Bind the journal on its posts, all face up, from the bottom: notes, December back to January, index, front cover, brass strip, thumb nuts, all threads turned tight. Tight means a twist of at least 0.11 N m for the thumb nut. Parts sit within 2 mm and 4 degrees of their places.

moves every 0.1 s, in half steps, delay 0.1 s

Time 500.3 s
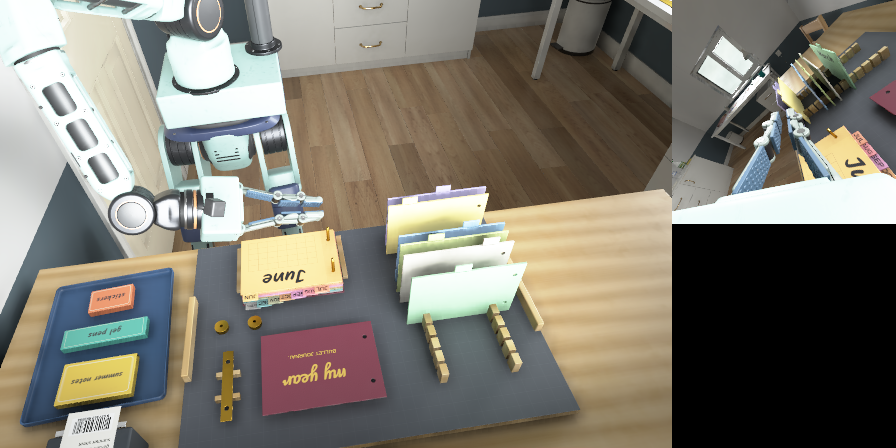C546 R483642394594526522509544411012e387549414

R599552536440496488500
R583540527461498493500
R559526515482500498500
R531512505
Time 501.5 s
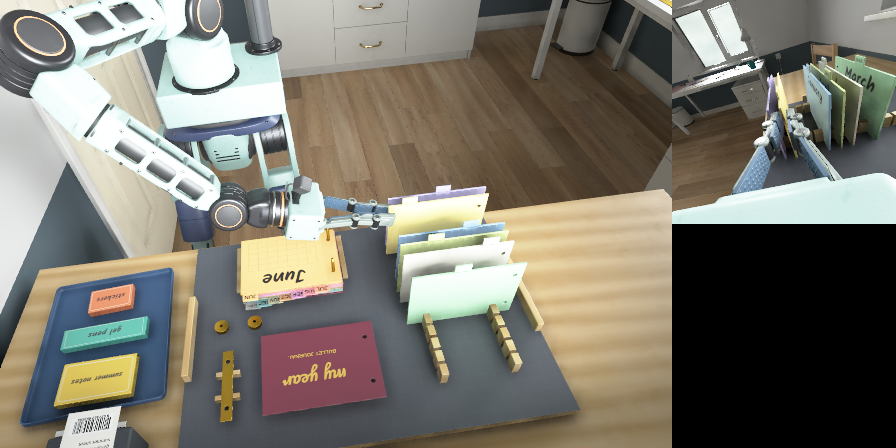C546 R513656403596525514514501401012e387573405

hold
R500500500
R500500500500500500488
hold
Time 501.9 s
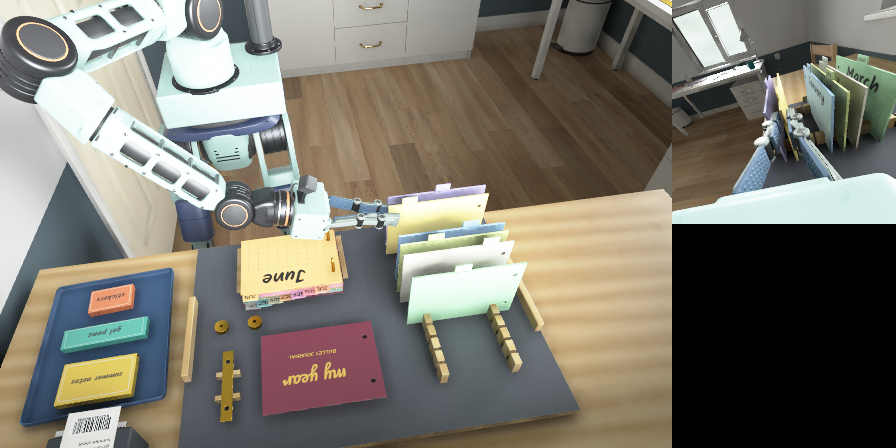C546 R514656404596525513513501401012e387575405

hold
hold
hold
hold
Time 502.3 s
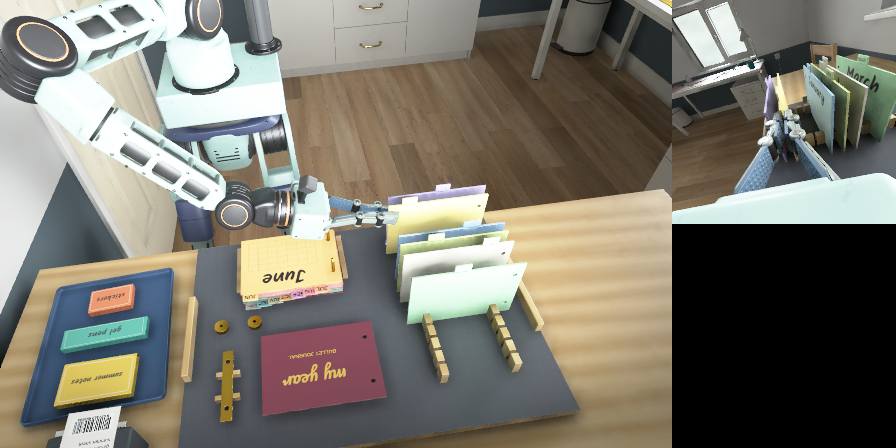C546 R514656404596525513513501401003e387575405

hold
hold
R499474498
R496442498
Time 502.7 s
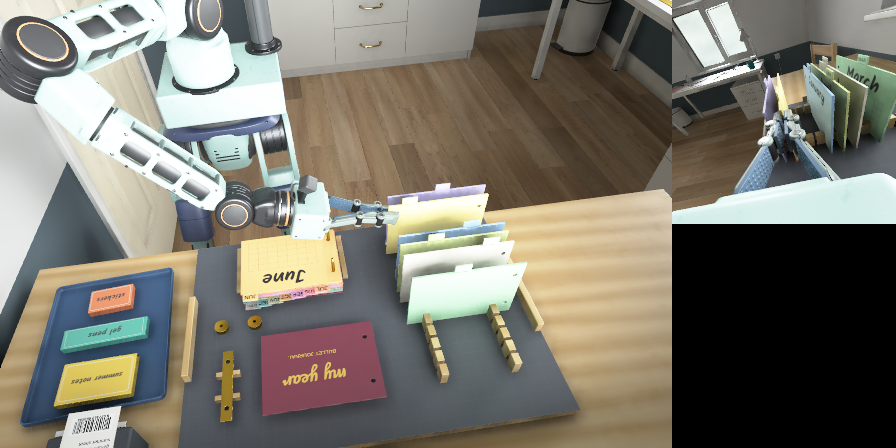C546 R514656404596525513513501401003e387575405

R480414497
R457402494
R424416490
R398442486
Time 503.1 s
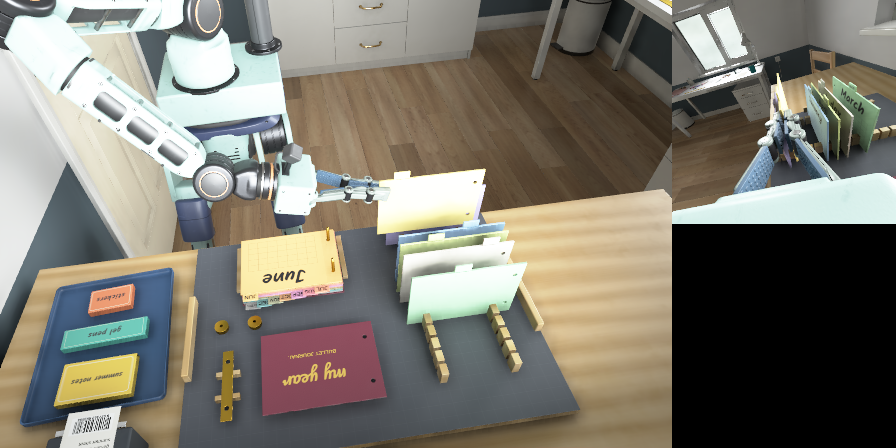C546 R508637403596526512513501401003e385558411

R378466483
R374480484
R372492482
R377500481503498500500
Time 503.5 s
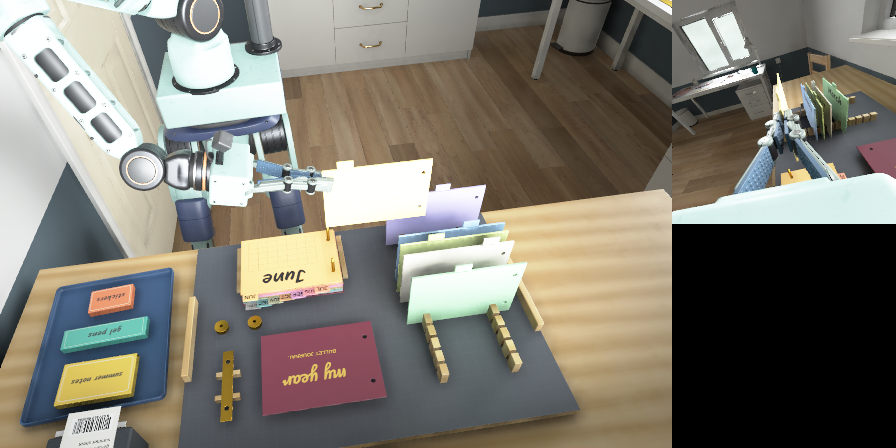C546 R482630399596525512513501401003e376543424

R395512479520500503500e479502515
R418520477539502507500e494514495
R448526475552502508500
R466528475559504510500
